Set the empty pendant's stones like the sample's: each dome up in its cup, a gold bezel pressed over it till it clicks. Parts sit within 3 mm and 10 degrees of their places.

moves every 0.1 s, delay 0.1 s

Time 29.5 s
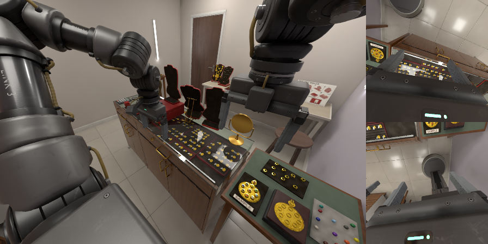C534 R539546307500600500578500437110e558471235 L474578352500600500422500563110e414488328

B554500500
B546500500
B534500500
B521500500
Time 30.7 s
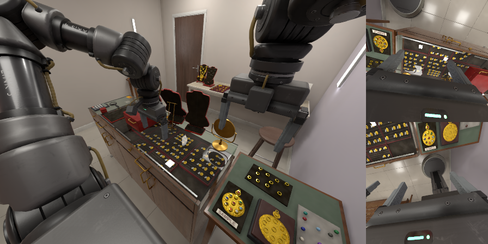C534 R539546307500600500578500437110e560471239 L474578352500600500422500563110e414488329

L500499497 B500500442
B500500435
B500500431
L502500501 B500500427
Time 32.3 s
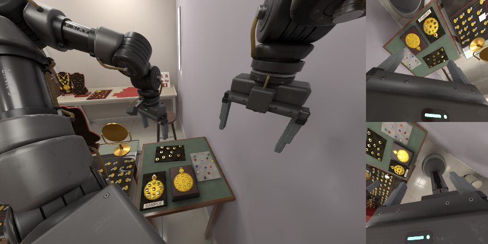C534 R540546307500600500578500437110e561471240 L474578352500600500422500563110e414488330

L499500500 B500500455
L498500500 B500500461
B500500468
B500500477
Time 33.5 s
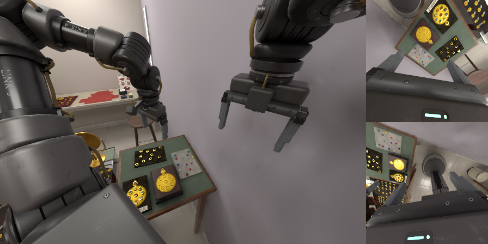C534 R539545308500600500578500437110e561471239 L474578352500600500422500563110e417488332

hold
hold
hold
L499500501
L497500503500499499500
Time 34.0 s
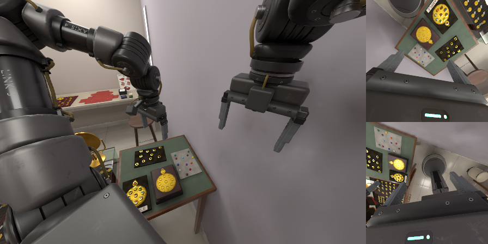C534 R539545308500600500578500437110e561471239 L474578352500600500422500563110e417488332

L494500506500498497500
L490501508500497495500e482508496
L486502511501497495500e479509494
L484504512501497494500e476513494
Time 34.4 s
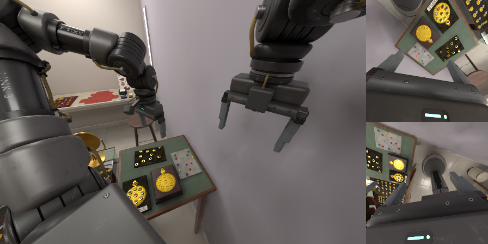C534 R539546308500600500578500437110e561471239 L471578355504600500421503561110e412490331

L482506513500497493500e472518495
L481508514500496492500e469522495
L480512515500496491500e468527496
L480517514500497491500e467532496
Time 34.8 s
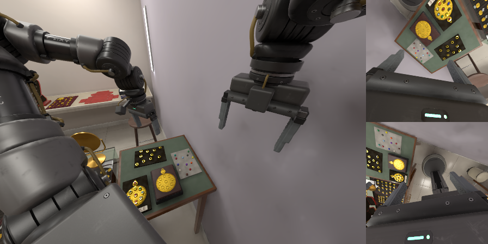C534 R539545308500600500578500437110e561471239 L464581360514599501419511557110e400498329

L481522513499498490500e469537498
L484527512498499490500
L488532510498500490500
L494537508498502490500e479549505
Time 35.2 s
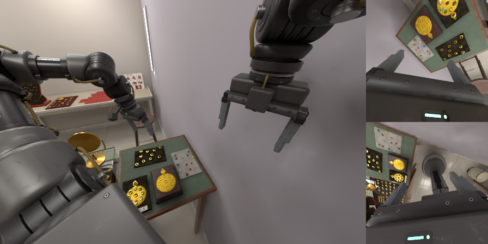C534 R539545308500600500578500437110e561471239 L456590366528596499420524554110e387513328

L501541506498504490500e484553509
L508545503498506491500e490555513
L515547501498508492500e498554517
L523548498498511493500e505553521
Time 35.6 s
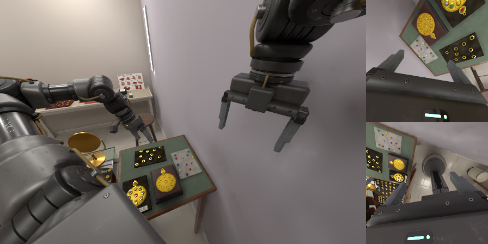C534 R539545308500600500578500437110e561471239 L456606369542591494427537557110e380534332

L529546496499513494500e514549524
L535544494500516496500e521546527
L539541493501518497500e527540530
L541538492503519498500e533533530
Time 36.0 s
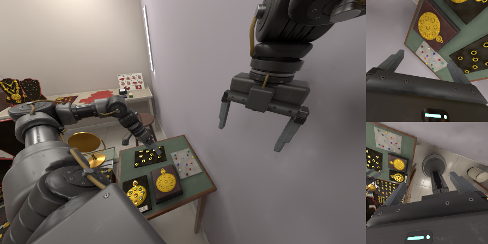C534 R539545308500600500578500437110e561471239 L467626367548586484443545569110e386555341

L541533493505521499500e538523531
L537529493505522501500e541514530
L534524495507522503500e544509529
L530521497509522504500e545503527
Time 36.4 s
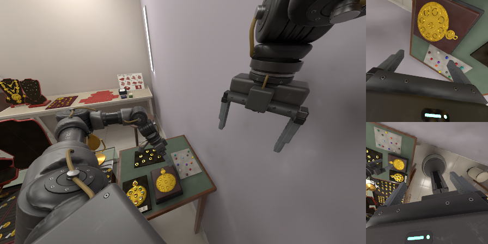C534 R539545308500600500578500437110e561471239 L484640364543587474467542585110e401566354

L526517501510522505500e546496525
L521512506510521506500e545489522
L517509509511521507500e544486519
L512506512512519507500e540482516
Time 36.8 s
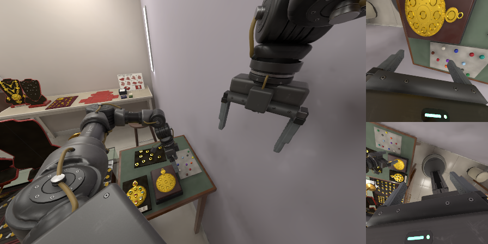C534 R539546308500600500578500437110e561472239 L495648365529592474494528596110e420565364

L508502515512518507500e535480512
L505498518511516507500e532478510
L503496519510514507500e529478507
L501494519510512507500e526480504
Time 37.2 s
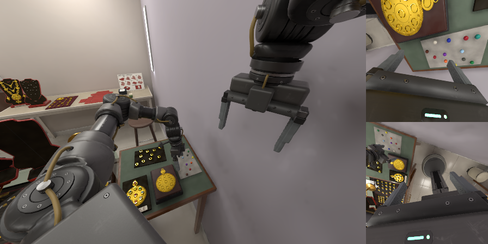C534 R539545308500600500578500437110e561471239 L499649371513598485518513598110e435557369

L500494517509510507500e522483503
L500494515508508505500e518485501
Re500499500 L499494513506506504500e513488501
L498495509504504503500e508491500
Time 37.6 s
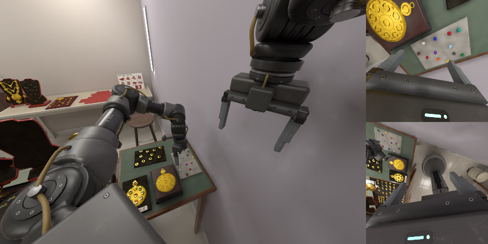C534 R539545308500600500578500437110e561471239 L499646378503600496532503595110e444549371

L499497505502503502500
hold
hold
L500500500
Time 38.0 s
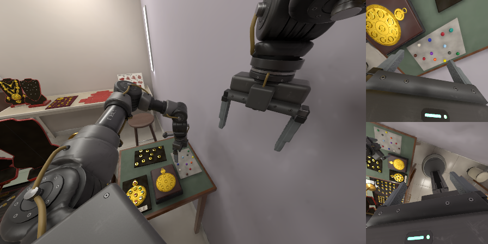C534 R539545308500600500578500437110e561471239 L499645381500600500536500593110e447546371

hold
hold
L506511492500500500460
L512523484500500500460
L516532477500500500460
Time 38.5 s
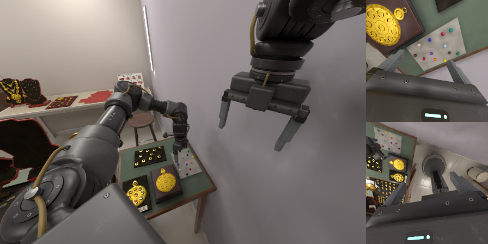C534 R539545308500600500578500437110e561471239 L500646380500600500536500593110e448547371

L518536475501500500460
L518537476501500500460
L515535479500500499460
L510527485500500499462
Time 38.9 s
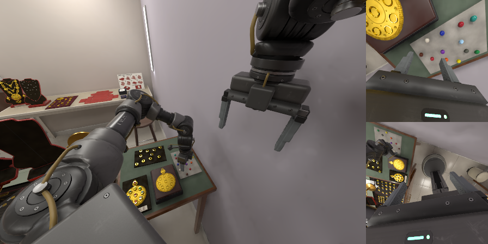C534 R539545308500600500578500437110e560471238 L506661370499600501536500593060e456557371

L506519491
L502509497
L501503499e504498500
Le502496500
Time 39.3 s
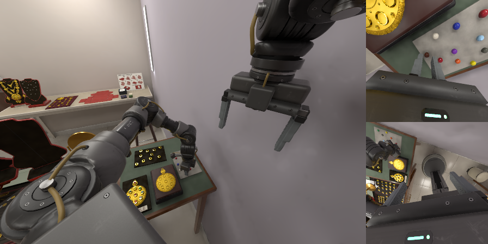C534 R539545308500600500578500437110e561471239 L510669366500600501536499593022e461563371

hold
hold
L499506500
L498511499
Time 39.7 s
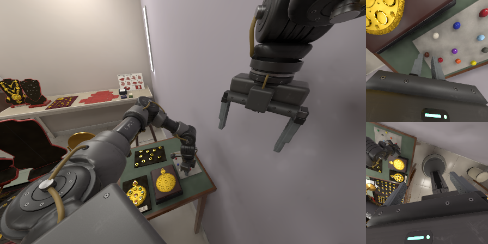C534 R539545308500600500578500437110e561471239 L510670366500600501536499593022e461563371

L499511499
L500506500
L500502500
hold
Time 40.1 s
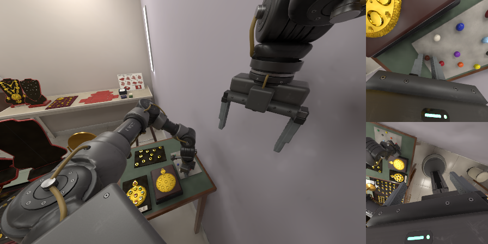C534 R539545308500600500578500437110e561471239 L509674366500600500536500593022e462566370

hold
L500500500500499501478
hold
L501500500500500500500
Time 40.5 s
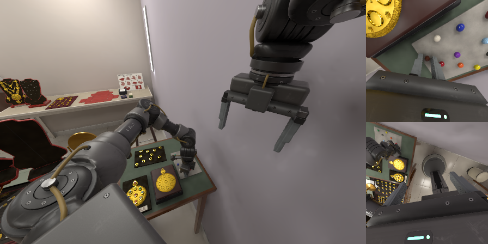C534 R539545308500600500578500437110e561471239 L509674366500600500536500593022e462566371

hold
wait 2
L500498500
L500492500
L499484499
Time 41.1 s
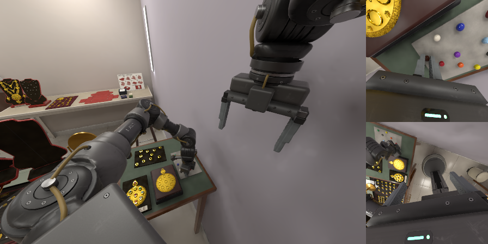C534 R539545308500600500578500437110e561471239 L509674366500600500536500593012e462566371

L495476496
L490472492
L481470485
L472471479
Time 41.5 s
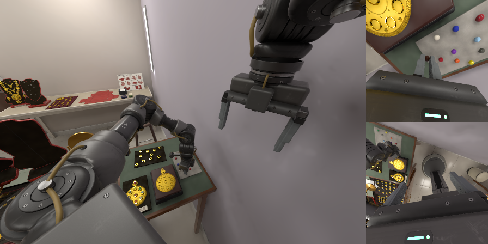C534 R539545308500600500578500437110e561471239 L507665365500600501536499593012e458560371

L466477475e469485499
L463485472e470490497
L462493471e469495496
L462499471
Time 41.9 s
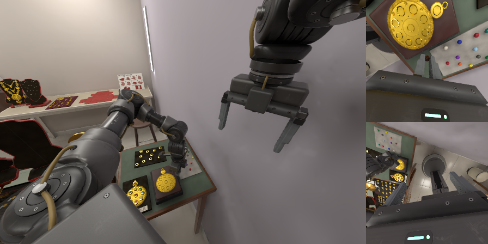C534 R539546308500600500578500437110e561472239 L494656355500600501536499593012e445555371

L464504473
L467509475
L476510482e477517495
L486509489e485515496
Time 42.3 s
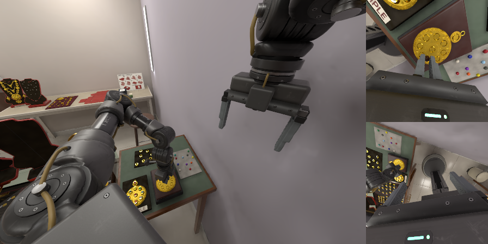C534 R539545308500600500578500437110e561471239 L479656344500600501536499593012e433556369

L494505495
L499502498
hold
hold
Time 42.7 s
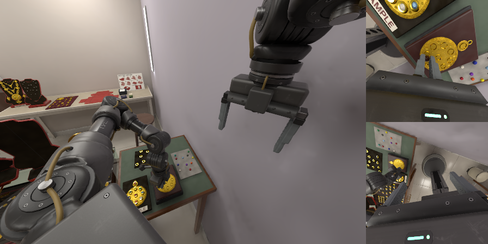C534 R539546308500600500578500437110e561472239 L475660341500600501536500593012e430561368

hold
L499505500
L499510500
L499511500
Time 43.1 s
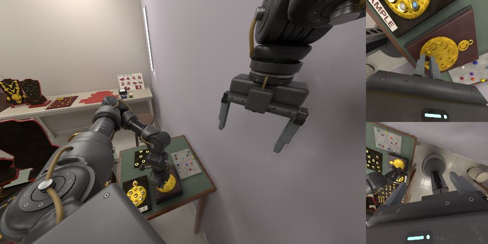C534 R539546308500600500578500437110e561472239 L475660341500600500536500593012e430562368

L500508500
L500505500
L501503499500500500510
L500501499499500500506
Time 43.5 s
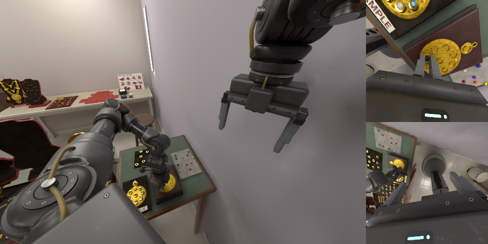C534 R539546308500600500578500437110e561472239 L475664341500600500536500593012e430564368

L500500500
hold
hold
hold
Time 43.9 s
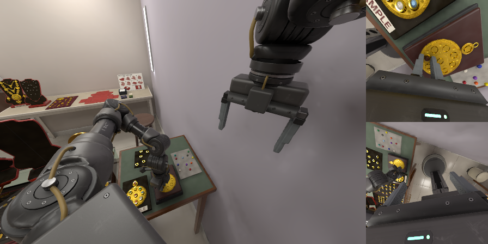C534 R539546308500600500578500437110e561472239 L475664341500600500536501593018e429564368

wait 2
L500493499
L500487502501500500511
L497484513
L493486526500500500500
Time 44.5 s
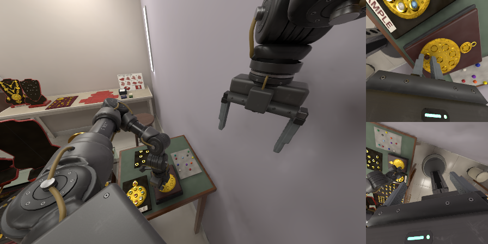C534 R539546308500600500578500437110e561472239 L475662341500600500536500593018e429563368

L490490539
L488495547
L487499551
L487503551
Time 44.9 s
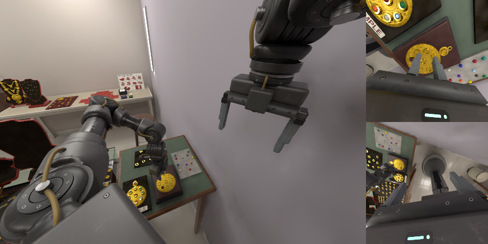C534 R539546308500600500578500437110e561472239 L472657356500600500536500593029e419558365

L487506551e495498498
L488508550e502498501
L488511550
L488514548
